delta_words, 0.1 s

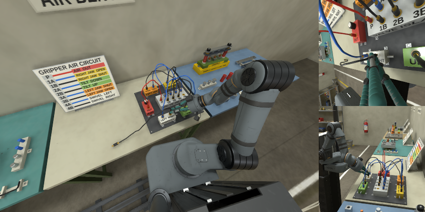R 90 614 388, -72 68 12, 47 35 81, 12. Base. Head -13 55. Camera 714, 0 82 57, 100 0 0

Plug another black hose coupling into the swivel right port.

R left 2 up 9 tipright 1 close 12 B500500500
